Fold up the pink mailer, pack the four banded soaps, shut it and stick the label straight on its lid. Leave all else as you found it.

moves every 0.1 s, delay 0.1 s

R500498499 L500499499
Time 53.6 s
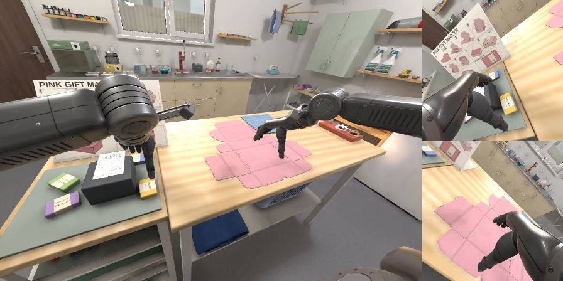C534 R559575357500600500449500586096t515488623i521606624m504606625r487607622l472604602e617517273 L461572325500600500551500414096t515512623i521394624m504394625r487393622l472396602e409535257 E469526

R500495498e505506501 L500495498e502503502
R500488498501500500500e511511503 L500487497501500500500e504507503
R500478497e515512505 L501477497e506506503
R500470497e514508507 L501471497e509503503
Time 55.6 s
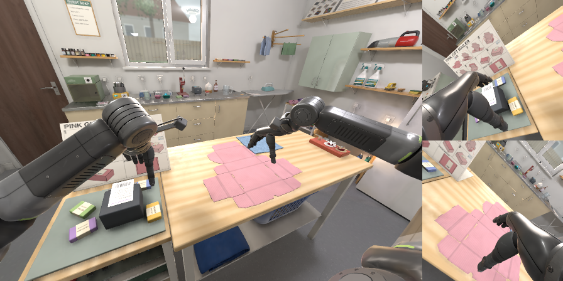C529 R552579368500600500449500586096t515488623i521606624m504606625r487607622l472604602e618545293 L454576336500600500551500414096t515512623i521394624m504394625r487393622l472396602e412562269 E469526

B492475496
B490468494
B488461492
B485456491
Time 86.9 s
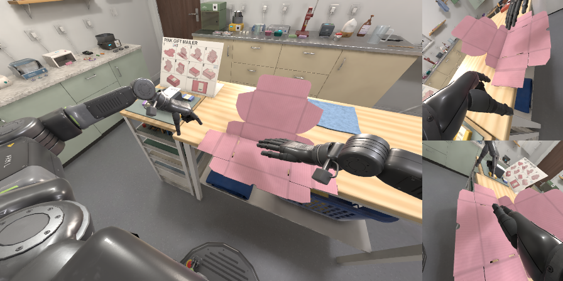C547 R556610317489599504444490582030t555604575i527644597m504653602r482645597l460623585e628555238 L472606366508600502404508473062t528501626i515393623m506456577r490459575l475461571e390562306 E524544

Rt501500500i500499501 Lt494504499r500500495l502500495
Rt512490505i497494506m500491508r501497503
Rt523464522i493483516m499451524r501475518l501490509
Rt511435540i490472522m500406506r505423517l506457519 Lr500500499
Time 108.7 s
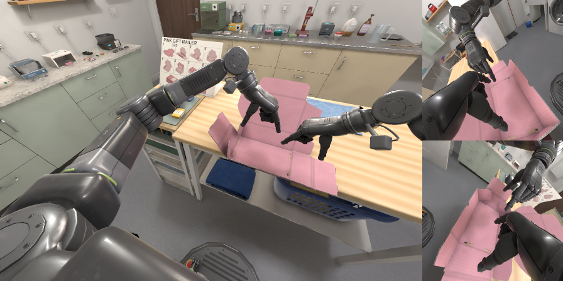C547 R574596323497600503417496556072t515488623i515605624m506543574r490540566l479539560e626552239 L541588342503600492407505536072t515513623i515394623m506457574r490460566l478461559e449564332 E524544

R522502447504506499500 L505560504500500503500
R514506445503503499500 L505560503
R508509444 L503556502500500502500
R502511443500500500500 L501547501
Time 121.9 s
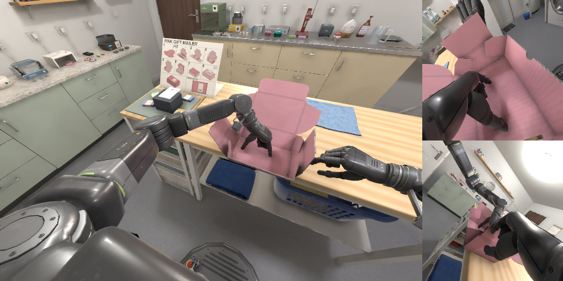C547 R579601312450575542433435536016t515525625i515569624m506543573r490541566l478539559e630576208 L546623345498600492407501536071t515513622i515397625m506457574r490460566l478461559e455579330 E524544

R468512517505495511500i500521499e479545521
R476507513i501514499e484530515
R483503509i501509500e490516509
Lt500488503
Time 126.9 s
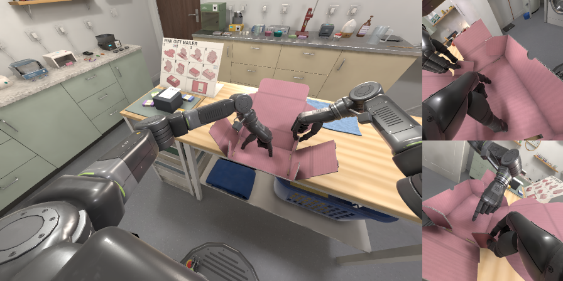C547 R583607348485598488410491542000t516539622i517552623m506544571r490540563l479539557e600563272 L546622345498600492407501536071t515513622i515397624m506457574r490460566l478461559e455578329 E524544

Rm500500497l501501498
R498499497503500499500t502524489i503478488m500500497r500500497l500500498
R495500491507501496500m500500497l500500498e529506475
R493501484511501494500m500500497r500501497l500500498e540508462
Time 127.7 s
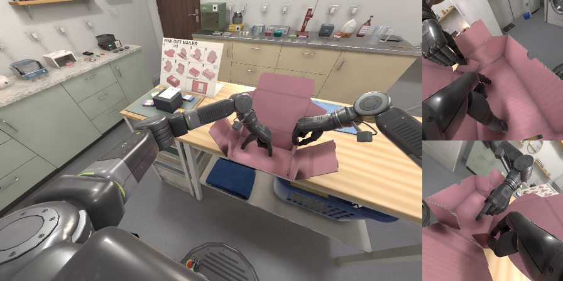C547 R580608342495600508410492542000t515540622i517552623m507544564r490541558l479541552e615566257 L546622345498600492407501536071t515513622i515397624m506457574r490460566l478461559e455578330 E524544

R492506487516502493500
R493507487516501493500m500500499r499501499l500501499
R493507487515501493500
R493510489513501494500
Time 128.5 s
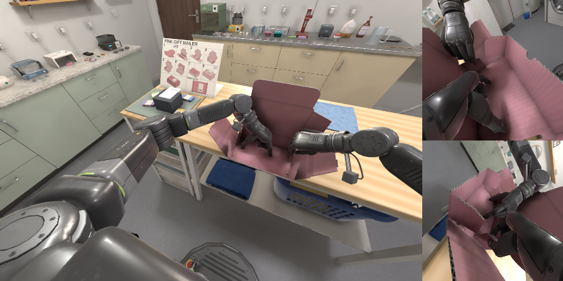C547 R577612336508591540410490542000t514540622i517552623m507545563r490542556l478542551e625572239 L546623346498600493407501536071t514513622i514397624m506457574r490460566l478461559e455579330 E524544

hold
hold
L498487501e498490503
L498464501t500495501e497480506
L499442501t501498501i501509502e498471508
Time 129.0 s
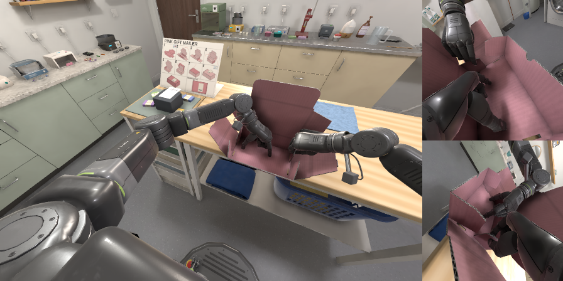C547 R577612336508592540410490542000t513541621i517552623m507545563r490542556l478542551e625572238 L545620345497600492407500536063t514509623i515405626m506457574r490460566l478461559e455578330 E524544

L499437500499498499500t501492502i500501500e498471507
L499443499498492498500t501486502i500502499
L498454498497485497500t501484501i500505498
L497466497496481496500t501489500
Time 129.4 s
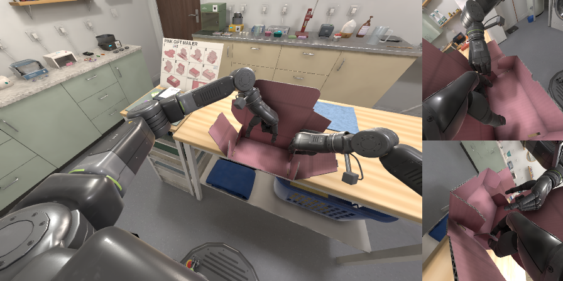C547 R577613336508592539410490542000t513541621i517552623m507545563r490542556l478542551e625572238 L545599345499600491405502530051t515499625i515410627m506457574r490460566l478461559e454568333 E524544

L497472497496479495500t500490499i500507499
L497477497496479494500t500490500i500511500
L498478496496479494500t500489500i500513500
L498478496495479495500t500499500i500504500
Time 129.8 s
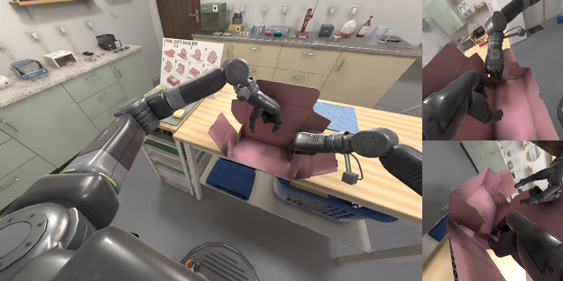C547 R577613336508592539410490542000t513541621i517552623m507545563r490542556l478542551e625572238 L544588343509599487400509503032t515486624i515420625m506457574r490460566l478461559e446565333 E524544

L498477496495479495500t501493499i501507499m500500499r500500499e482489500
Re499501502 L498477496496479495500t500501500i500502500m500500501r499500500
L498478496496479495500t500497500i500504500
R501515499 L498478495496479495500m500500501
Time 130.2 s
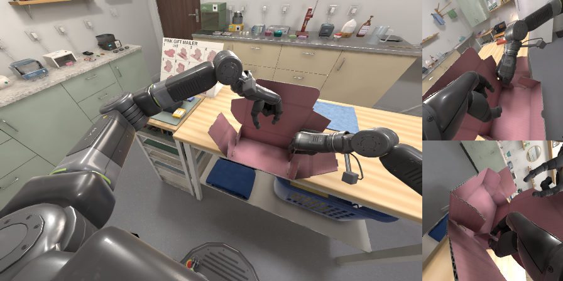C547 R577612336508592539410490542000t513541621i517552624m507545563r490542556l478542551e625572238 L544579341519597486404515475024t515481624i516427625m506457574r490460566l478461559e439561333 E524544

L498479496496478495500t501486498i501513498m500500498r500500498l501499499
L498478495496478494500t500499500i499500500m500500499r501500500l501500500
L499478496495478495500t500495499i500505499
L502476497495479495500t499504501i499494501m500500501r500500501l500500501
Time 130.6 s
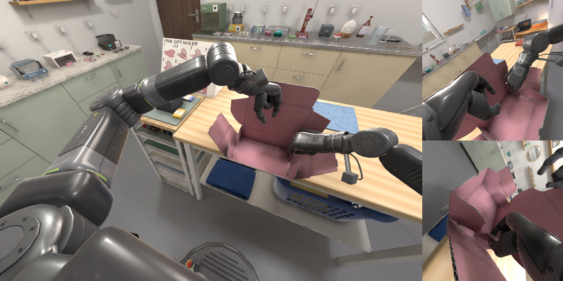C547 R577613336508592540410490542000t513541621i517553624m507545563r490542556l478542551e626571238 L544571339530595488416520449015t516475624i516433625m506457573r490460565l479461559e435558332 E524544

L508473501495479496500
L518469507495480496500
L528464514494480497500
L537462519493482498500i500499500
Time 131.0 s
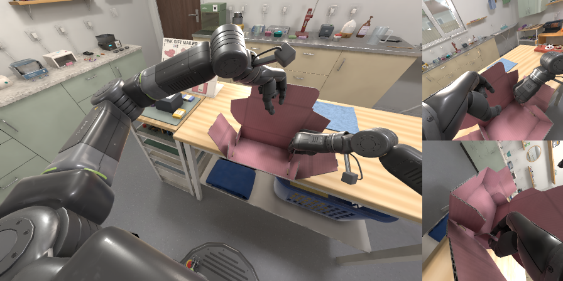C547 R577613336508592540410490542000t513541621i517553624m507545563r490542556l478542551e626571238 L547562340537592491432520429020t515478624i515429625m506457574r490460566l479461560e439553333 E524544

L542462523493484499500
L545464525494486499500
L544470524495486499500e551472491
L533499518499490498500e531490494
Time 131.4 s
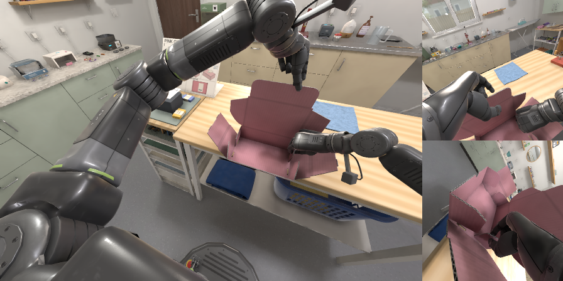C547 R577613336508592540410490542000t513542621i517553624m507545563r490542556l478542551e625571238 L561548348541591491449514415020t515478624i515428625m506457574r490460566l479461560e457543333 E524544

L519529511504493497500t500497500i500502500
L506544505506497496500t500491500i500508500
L500537501506499497500t500497500i500503500
L499521500t501487497i502513497m500500498r500500498l500500498
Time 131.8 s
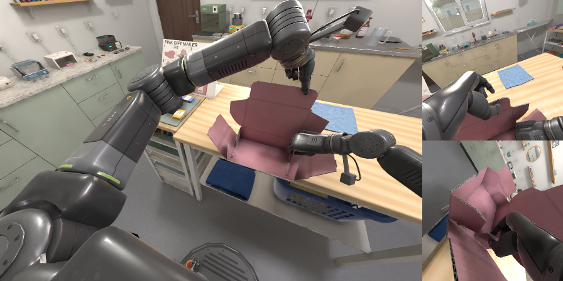C547 R577614336508592540410489542000t513542621i517553624m507545563r490542556l478542551e625572239 L570554353545589497459517411017t515475624i515430625m506457574r490460566l479461560e465545333 E524544

Lt500498500i500503500m499500500r501500500l501500500
Lt500497500i500503500m500500501r500500501
Lt499505501i499500501l500500501
Li500503500
hold
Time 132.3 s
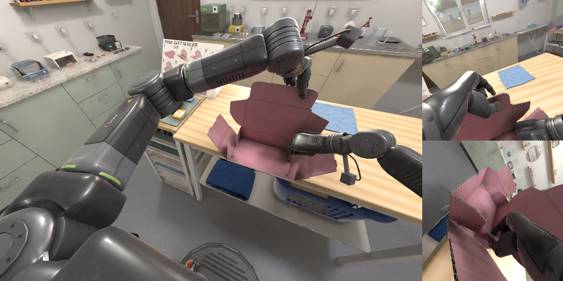C547 R577614336508591540410490542000t513542621i517553624m507545563r490542556l478542551e625572239 L570559353546589500459521411008t515470624i516437625m506457574r490460565l479461559e463548333 E524544

Lt500501500i500503500
Li500503500
Li500503500
Li500504500
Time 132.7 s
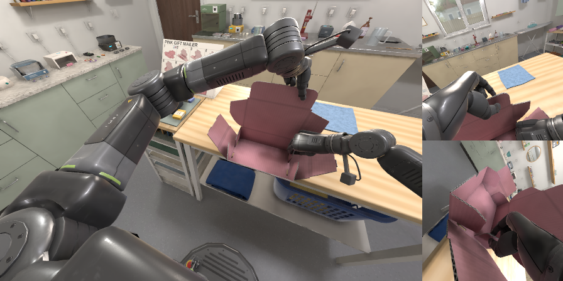C547 R577614336508592540410490542000t513542621i517553624m507545563r490542556l478542551e625572239 L570559353546589500459521411009t515473624i516441625m507457575r490460565l478461559e463548333 E524544

Li500504500
Li500504500
Li500504500
Li500504500
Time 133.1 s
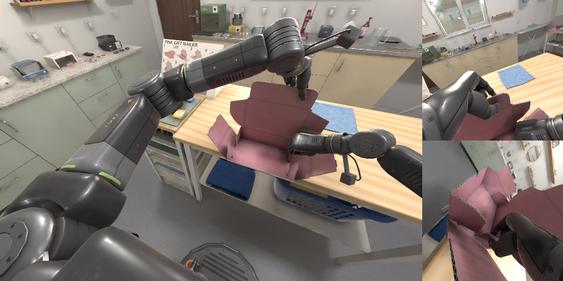C547 R577614336508592540410490542000t513542621i517553624m507545563r490542556l478542551e625572239 L570559353546589500459521411007t515473624i516445625m506457575r490460565l478461559e463548333 E524544

Lt501491498i501506497m500500499r500500501
Lt502479494i503517492m500500497r500500498l501500498
Lt503469489i505525486r500500497
Lt503470488i504524486m500500497l501499497
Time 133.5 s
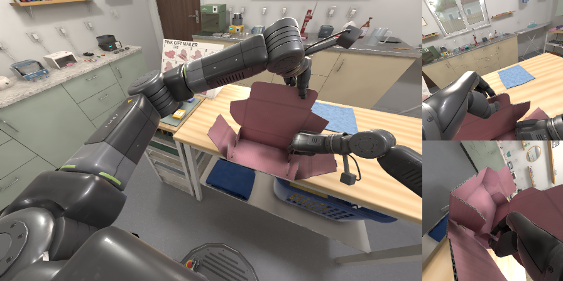C547 R577614336508592540410490542000t513542621i517553624m507545563r490542556l478542551e625572239 L570559353546589500459521411000t515467623i518453623m507457574r490460564l478461559e463548333 E524544

Lt503472488m500500497r500500497l501499497
Li504525485m500500497
Lm500500497r500500497l500500498
Li505526484m500500497r500499497l500500498
hold
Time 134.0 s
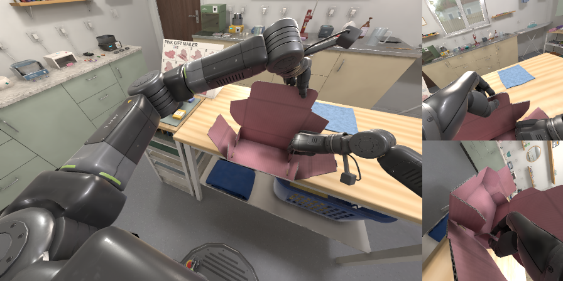C547 R577614336508592540410490542000t513542621i517553624m507545563r490542556l478542551e625572239 L571559353546589500459521411000t515464623i518452624m507457568r490460560l479460555e463548333 E524544

Lm500500497r500499498l500499498
hold
L500502501503500498500m500500497r500499498l500499498
L500502501509500496500
L500503501514500493500
L500503501517501493500m500499499r499499499l500499499
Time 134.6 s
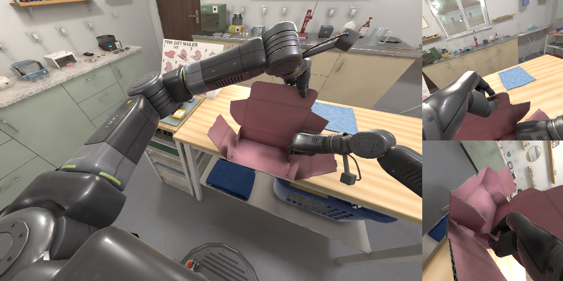C547 R577614336508592540410490542000t513542621i517553624m507545563r490542556l478542551e625572239 L571559353548587504460526412000t515464623i518452624m507457564r490458556l478459552e462549333 E524544

L500504501518501492500e490513502
L500504501519500492500e490514502
L500505502519500491500e491517501
L501506503519500491500
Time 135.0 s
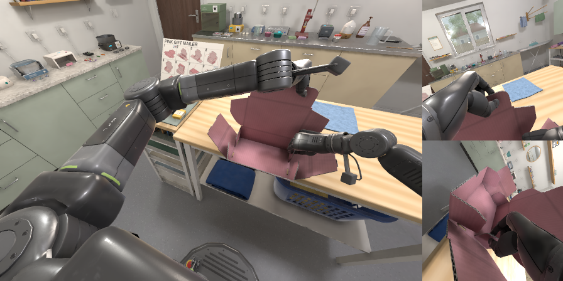C547 R577613336508591540410490542000t512542621i517553624m507545563r490542556l478542551e626571239 L571558353557579522463548421000t516464623i517451624m507456563r490457556l478458551e458553334 E524544

L502507505520500491500t502476489m500499500
L504509508520500491500
L506512513518500492500
L508515517513500494500
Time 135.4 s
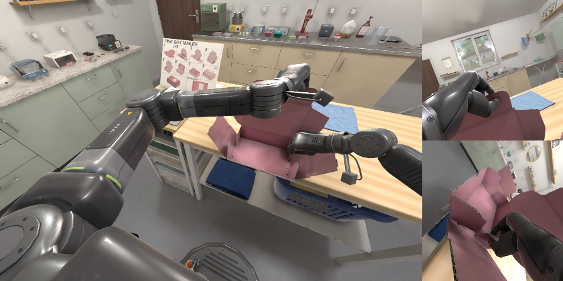C547 R577613336508591540410490542000t512542621i517553624m507545563r490542556l478542551e626571239 L572559355565565540470570435000t516464623i517451624m507455563r490457556l478458551e456561334 E524544

L508518516508500496500e502518497
L506521512506500498500e502517497
L503524505506500498500e500520496
L501528500506500497500t502477490i506529482e499525495
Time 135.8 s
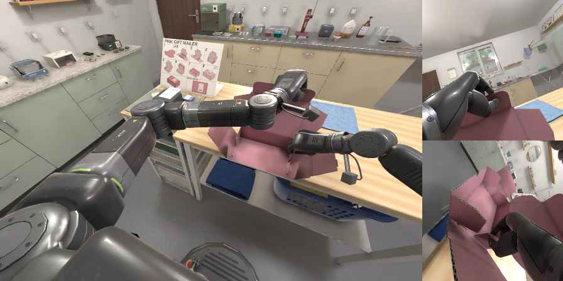C547 R577613336508592540410490542000t512542621i517553624m507545563r490542556l478542551e626571239 L574562360569555547474579444000t516463622i517451624m507455563r490457556l478458551e456567333 E524544

L499531498507500496500
L499532497509500496500
L500531499509500497500t502488496i503515493
L502530504t501498499i500499500
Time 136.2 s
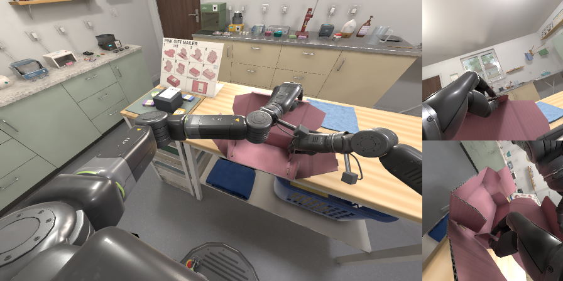C547 R577613336508592540410490542000t512542621i517553624m507545563r490542556l478542551e626571238 L573571359571546552479586453000t515464623i517453624m507455563r490457555l478458551e455577330 E524544

L503527507t501499499i500497500e502514494
L503522507t501500499i500498500e502508496
L502515505t501501499i500500499e502504498
Lt501502500
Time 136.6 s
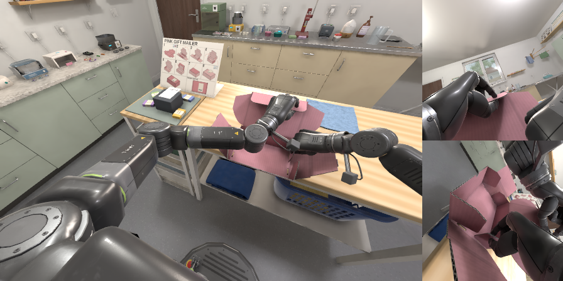C547 R577613336508592540410490542000t512542621i517553624m507545563r490542556l478542551e626571238 L574579360572542555480588458000t514465622i517446625m507455563r490457555l478458551e456583328 E524544

L499497498t501507501i499495499m500500502r500501502l500501501
L495480488t501513502i499487500m500502504r500501504l500501503
L492470483497499501500t500511502i499484500m500502507r500502507l500501504e494483507
L491470484493499503500t500505501i499486500m500501504l501502506
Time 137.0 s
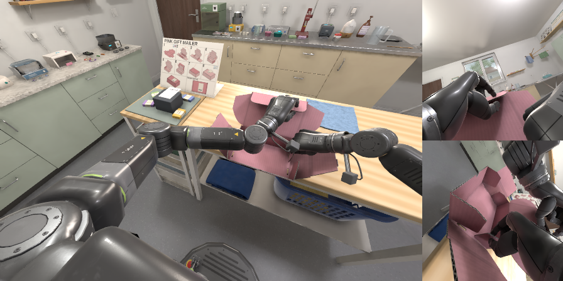C547 R577613336508592540410490542000t512542621i517553624m507545563r490542556l478542551e625571238 L574578359572543555480588457009t515471623i516439625m507455565r490458557l478459552e455583328 E524544

L493477488490500505500i499495500
L494479489488500506500t500498500i500501500m500500505r500500503l501500503
L489478487488500506500i500504500r500500504l500500502
L479476485489500505500r501500504e486473507
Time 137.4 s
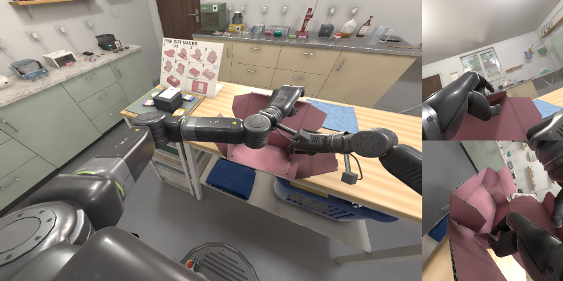C547 R577613336508592540410490542000t512542621i517553624m507545563r490542556l478542551e625571238 L571569353570552550476582448019t515476624i515428625m507456570r490459563l478460558e454575331 E524544

L470473484490500505500
L466472484490500505500r500500501l501501501
L473478487492500504500
L485487493r500500499
